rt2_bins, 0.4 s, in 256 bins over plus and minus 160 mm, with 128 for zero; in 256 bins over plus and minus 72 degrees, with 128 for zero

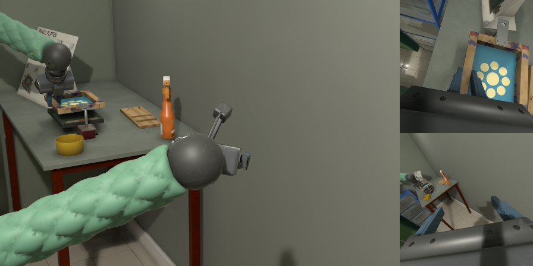R 817 -334 243, 34 90 -27, 91 -39 -13, 110. L 481 657 95, -13 54 -83, 96 26 2, 20. Base. Camera 584 -1394 639, 18 93 -31, 98 -19 -1

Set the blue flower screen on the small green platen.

0 128 128 128 128 128 128 0 128 128 120 128 128 128 254 128 128 128
